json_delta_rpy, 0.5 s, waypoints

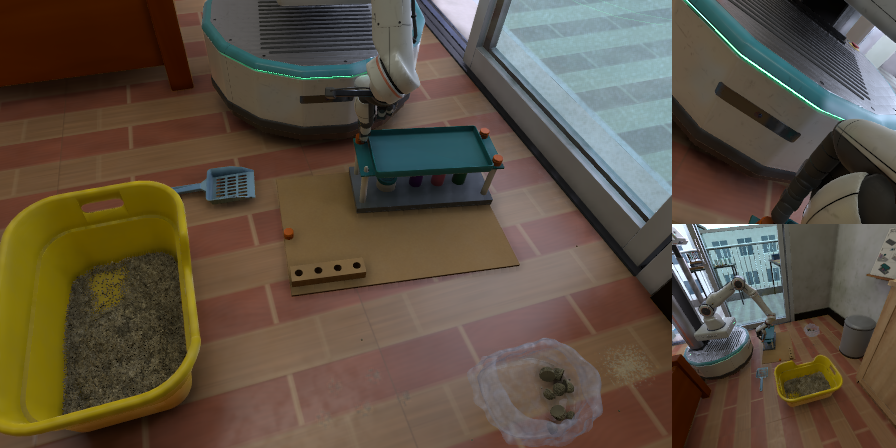R 437 75 171, -4 0 -100, -99 10 4, 0, tips 21 53 176, 23 81 178, 9 62 105, -14 57 93, -30 55 85. Base. Camera 1289 -137 895, -61 11 -78, 14 99 4

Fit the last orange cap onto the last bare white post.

{"arm": {"position": {"x": -1.1, "y": -0.4, "z": 0.8}, "rotation": {"roll": 0.1, "pitch": 0.2, "yaw": 0.0}, "grip": 0.16, "thumb": {"thumb_x": -0.1, "thumb_y": -16.5, "thumb_z": 0.3}, "index": {"index_x": -1.2, "index_y": 14.2, "index_z": -0.2}, "middle": {"middle_x": 0.0, "middle_y": 0.0, "middle_z": -0.1}, "ring": {"ring_x": -0.1, "ring_y": 0.0, "ring_z": 0.1}, "little": {"little_x": 0.5, "little_y": 0.1, "little_z": 0.1}}, "base": {"forward": 0.1, "left": 0.1, "turn_left": 0.0}}
